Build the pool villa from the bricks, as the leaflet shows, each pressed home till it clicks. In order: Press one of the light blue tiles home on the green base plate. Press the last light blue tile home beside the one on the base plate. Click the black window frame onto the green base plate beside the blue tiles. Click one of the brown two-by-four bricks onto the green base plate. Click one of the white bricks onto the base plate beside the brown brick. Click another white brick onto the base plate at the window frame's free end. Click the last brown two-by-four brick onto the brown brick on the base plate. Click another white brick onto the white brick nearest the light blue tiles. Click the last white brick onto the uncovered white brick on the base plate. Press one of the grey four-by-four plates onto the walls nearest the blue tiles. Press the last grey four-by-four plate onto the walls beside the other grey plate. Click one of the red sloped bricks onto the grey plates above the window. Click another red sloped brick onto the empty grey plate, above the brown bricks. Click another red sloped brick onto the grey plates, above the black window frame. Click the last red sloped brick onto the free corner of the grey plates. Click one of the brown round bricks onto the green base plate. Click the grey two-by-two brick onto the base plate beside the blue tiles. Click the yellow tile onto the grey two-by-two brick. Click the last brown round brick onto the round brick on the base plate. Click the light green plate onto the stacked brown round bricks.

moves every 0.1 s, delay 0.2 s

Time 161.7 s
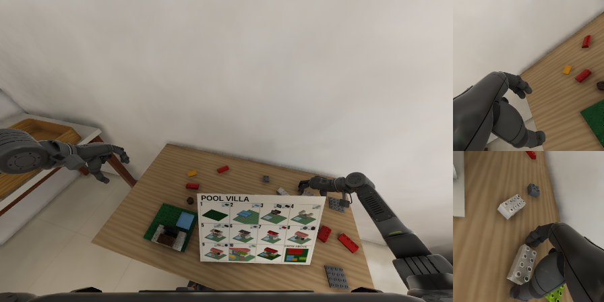C547 R604678337500600500423500563081t515499625i524594626m506595625r490540566l478539559e612611251 L407605323501600500474500403068t515495624i524411626m506412626r490460566l478461559e363543232 E500547

hold
Rt500504500i500496500m500495500
hold
R500500500t500504500i500496500m500495500
Rt500504500i500496500m500495500
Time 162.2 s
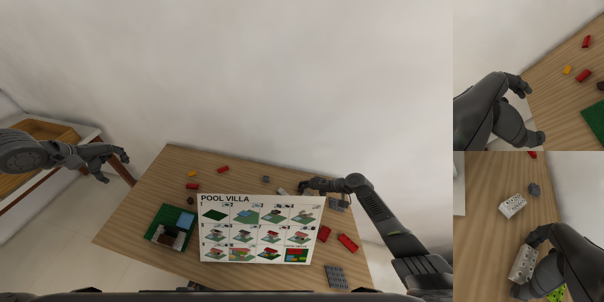C547 R604679337500600500423500563077t515501625i524592626m506592625r490540566l478539559e612612251 L407605323501600500474500403068t515495624i524411626m506412626r490460566l478461559e363543232 E500547

Rt500504500i500496500m500495500
Rt500504500i500496500m500495500
Rt500504500i500496500m500495500
Rt500504500i500496500m500495500
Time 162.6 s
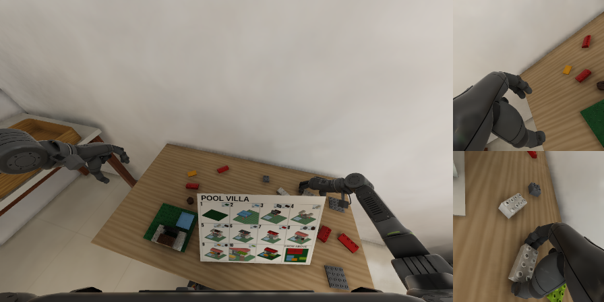C547 R604679337500600500423500563066t515506625i524587626m506586625r490540566l478539559e612612251 L407605323501600500474500403068t515495624i524411626m506412626r490460566l478461559e363543232 E500547

Rt499500500i500496500m500498500
Rt500499500i500495500m500500499
Rm500501500
Rt500508500i499498500m500496500r500500499
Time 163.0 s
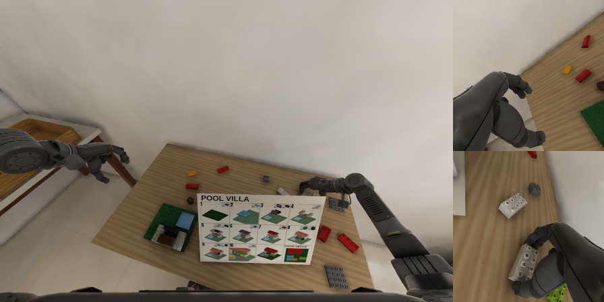C547 R604679337500600500423500563062t515506624i524583626m506583626r490540566l478539559e612612251 L407605323501600500474500403068t515495624i524411626m506412626r490460566l478461559e363543232 E500547

Rt501517499i499496499m500492499r500500497l500500498
Rt501524498i499492499m500489498l501500497
Rt501521498i499491499m500490498r500500497
Rt501522498i499489499m500488498r500500497l501501498
Rr500500497l501501498
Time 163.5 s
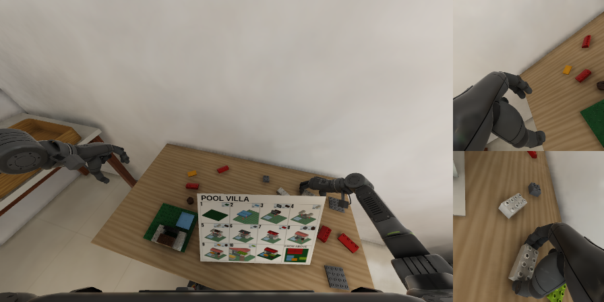C547 R604679337500600500423500563059t515508624i524582625m506582625r490540564l479539557e612612251 L407605323501600500474500403068t515495624i524411626m506412626r490460566l478461559e363543232 E500547

Rr500500497l500500498
Rr500500497l500500498
R501496500
R501488500r500501497l500501498
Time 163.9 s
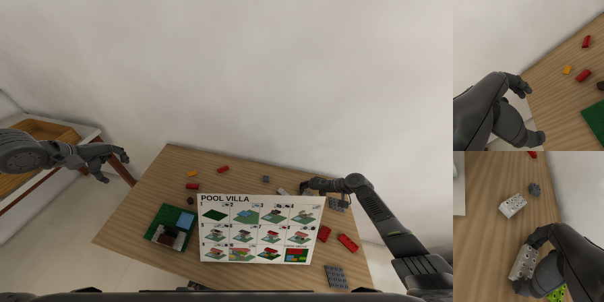C547 R604679337500600500423500563058t515508624i524582625m506582625r490540560l479540555e612612251 L407605323501600500474500403068t515495624i524411626m506412626r490460566l478461559e363543232 E500547

R500479500
R499472500500499501500
R500468500r499501499l500501499
R500466500
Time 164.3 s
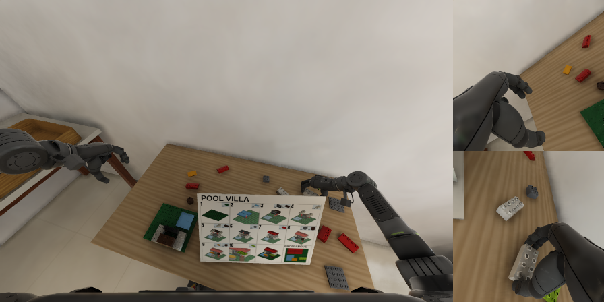C547 R604675337500600500423500563058t515508625i524582625m506582625r490541557l479541552e613610250 L407605323501600500474500403068t515495624i524411626m506412626r490460566l478461559e363543232 E500547

R500467500
R500467500r500502499
R501467501
R501466501
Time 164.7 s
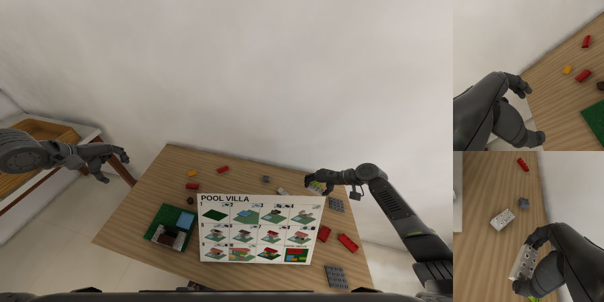C547 R604661337500600500422500563058t515508625i524582625m506582625r490542556l478542551e618606248 L407605323501600500474500403068t515495624i524411626m506412626r490460566l478461559e363543232 E500547

R500466501
R500466500
R500467500
R500466500
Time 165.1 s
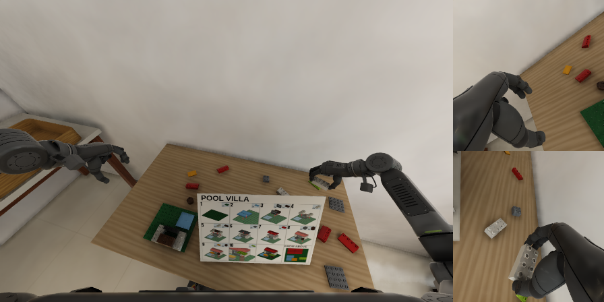C547 R604647337500600500422499563058t515508625i524582625m506582625r490543556l478542551e622600248 L407605323501600500474500403068t515495624i524411626m506412626r490460566l478461559e363543232 E500547

R500466500
R500467501
R500467501
R500467500
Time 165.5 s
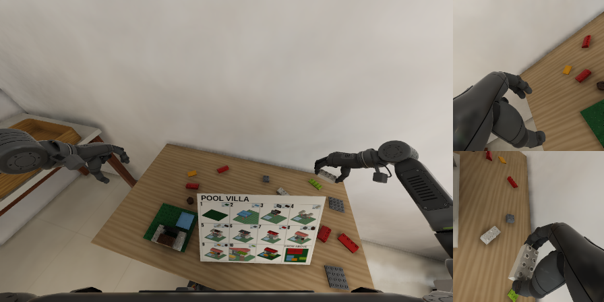C547 R604633337500600500422499563058t515508625i524582625m506582625r490543556l478542551e625595248 L407605323501600500474500403068t515495624i524411626m506412626r490460566l478461559e363543232 E500547

R501466500
R500466500
R500468500
R500472500
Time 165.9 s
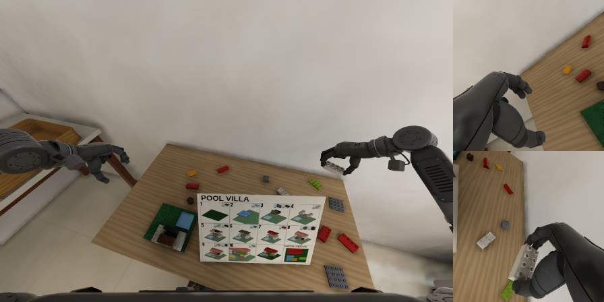C547 R605619337500600500422499563058t515508625i524582625m506582625r490543556l478542551e628590250 L407605323501600500474500403068t515495624i524411626m506412626r490460566l478461559e363543232 E500547

R500478501
R500484501
R500490500
hold
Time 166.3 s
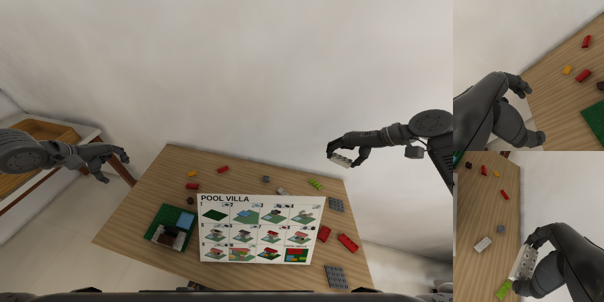C547 R605608337500600500422499563058t515508625i524582625m506582625r490543556l478542551e629586252 L407605323501600500474500403068t515495624i524411626m506412626r490460566l478461559e363543232 E500547

hold
hold
hold
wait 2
R499500501
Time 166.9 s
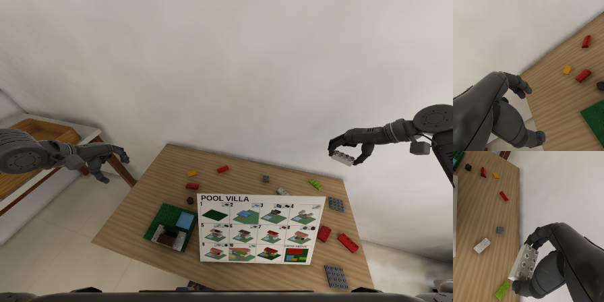C547 R605605337499600500422499563058t515508625i524582625m506582625r490543556l478542551e629585253 L407605323501600500474500403068t515495624i524411626m506412626r490460566l478461559e363543232 E500547

hold
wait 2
B499503500
B494512500
B488525500
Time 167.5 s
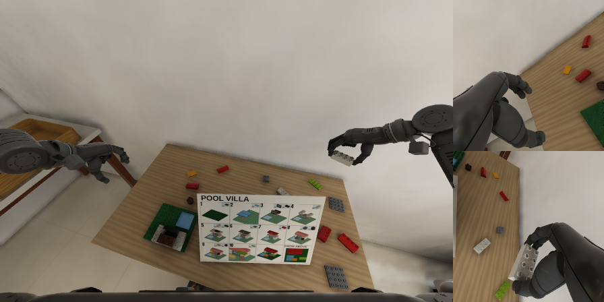C547 R604606337499600500422499563058t515508625i524582625m506582625r490543556l478542551e629585253 L407605323501600500474500403068t515495624i524411626m506412626r490460566l478461559e363543232 E500547

L495500498 B483538500
B479548500
B476554500
B474556500
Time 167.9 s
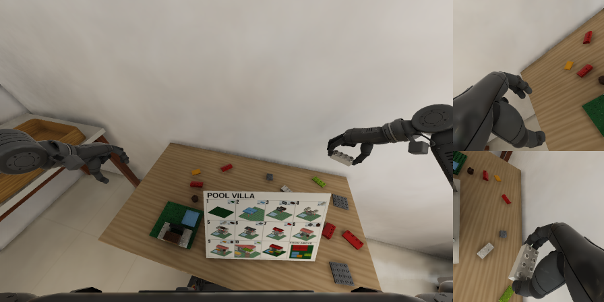C548 R603606336499600500422499563058t515508625i524582625m506582625r490543556l478542551e626585252 L405605323500600500474500403068t515495624i524411626m506412626r490460566l478461559e360543231 E500547

B475554500
Rt500522497i500490499m499489497 B478548500
B482539500
B487529500
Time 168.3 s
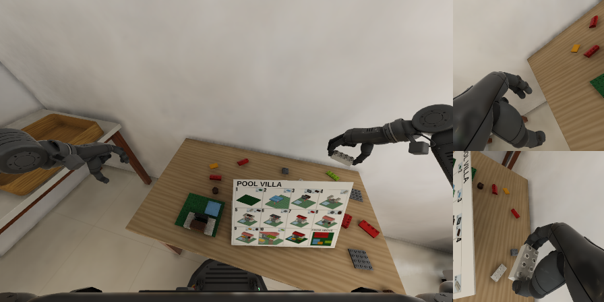C547 R605605337500600500422500563058t515508625i524582625m506582625r490543556l478542551e630585253 L407605323501600500474500404068t515495624i524411626m506412626r490460566l478461559e364543232 E500547

B493516499
L504499503
hold
hold
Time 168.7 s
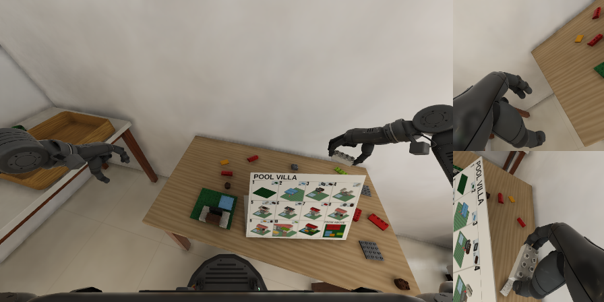C547 R606605337500600501422500563058t515508624i524582625m506582625r490543556l478542551e631585254 L408605323501600500474501403068t515495624i524411626m506412626r490460566l478461559e365544233 E500547

hold
hold
hold
hold
